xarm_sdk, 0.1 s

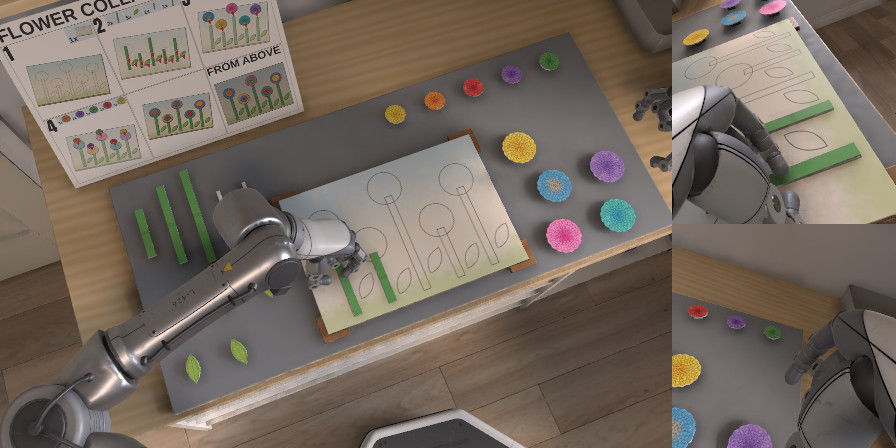R 568 -368 160, 2 28 -96, 100 -9 0, 40, tips 13 12 129, 16 89 130, 7 47 80, -11 44 72. L 501 134 34, -29 1 -96, -19 98 7, 5, tips 17 -35 122, 19 -67 123, 7 -46 80, -11 -43 71. Base. Camera 250 194 1089, 31 -7 -95, -24 -97 0
right.set_servo_cartesian([568.3, -368.3, 159.7, -179.8, -16.3, 85.0])
right.set_gripper_position(325)
right.move_thumb(12.8, 12.4, 128.9)
right.move_index(16.5, 89.2, 130.4)
right.move_middle(6.6, 47.1, 80.4)
right.move_ring(-11.0, 43.5, 71.6)
left.set_servo_cartesian([501.4, 134.5, 33.7, 176.0, -16.7, -167.8])
left.set_gripper_position(42)
left.move_thumb(17.2, -35.1, 121.9)
left.move_index(18.6, -66.5, 123.3)
left.move_middle(6.7, -46.4, 80.1)
left.move_ring(-10.6, -43.3, 71.3)
base.move(0.0, 0.0, 0.0)

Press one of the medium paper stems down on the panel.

right.set_servo_cartesian([568.3, -368.4, 159.7, -179.8, -16.3, 85.0])
right.set_gripper_position(329)
right.move_thumb(12.6, 11.6, 128.5)
right.move_index(15.6, 89.1, 130.0)
right.move_middle(6.6, 46.9, 80.8)
right.move_ring(-10.9, 43.5, 71.9)
left.set_servo_cartesian([501.5, 134.0, 29.4, 176.0, -16.7, -167.8])
left.set_gripper_position(45)
left.move_thumb(17.1, -35.1, 121.9)
left.move_index(18.5, -66.3, 123.3)
left.move_middle(6.6, -46.6, 79.7)
left.move_ring(-10.6, -43.3, 70.8)
base.move(0.0, 0.1, 0.0)
